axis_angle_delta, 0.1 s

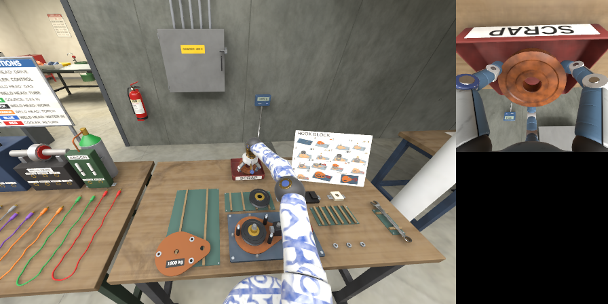R 811 23 50, 41 2 -91, 43 88 21, 101, tips 0 -58 147, 51 29 147, -51 29 147. Base. Camera 29 151 743, 80 0 -60, -1 -100 0

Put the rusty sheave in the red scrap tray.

position: -0.1 0.0 -0.8; rotation: 0.03 -1.00 -0.04 0.2; gripper: 8.7; thumb: 0.0 3.6 -0.6; index: -4.9 -2.3 -1.4; middle: 4.8 -2.5 -1.4
base: 0.0 0.0 0.0
